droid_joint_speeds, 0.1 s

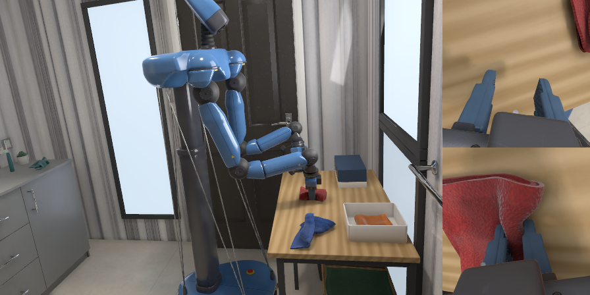R joints -22 11 88 16 -94 21, 472 9 25, -2 29 -96, 5 -96 -29, 18. L joints 11 -7 120 16 -106 -27, 405 221 83, 15 -23 -96, -38 -91 16, 46. Torso joints 708. Base. Camera 639 -1604 712, -34 91 -25, 94 32 -11

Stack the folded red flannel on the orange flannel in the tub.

[0.01, 0.00, 0.00, 0.01, 0.00, -0.01, 0.85, -0.01, 0.00, 0.00, 0.00, 0.00, 0.01, 0.51, 0.000, 0.000, 0.000, 0.00]
